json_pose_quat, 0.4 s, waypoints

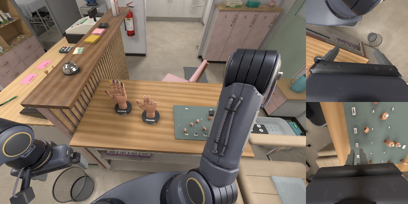R 288 -474 80, -1 0 -100, 94 -33 -1, 16. L 221 213 292, 0 0 -100, 0 100 0, 110. Camera 46 -22 739, 63 -18 -76, -27 -96 0
{"right": {"position": [0.288, -0.474, 0.080], "rotation": [0.003, -0.817, -0.577, 0.002], "gripper": 0.016}, "left": {"position": [0.221, 0.213, 0.292], "rotation": [0.001, 0.000, -1.000, 0.000], "gripper": 0.110}}

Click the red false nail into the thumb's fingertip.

{"right": {"position": [0.288, -0.473, 0.037], "rotation": [0.001, -0.817, -0.576, -0.003]}, "left": {"rotation": [0.001, 0.001, -1.000, 0.000]}}
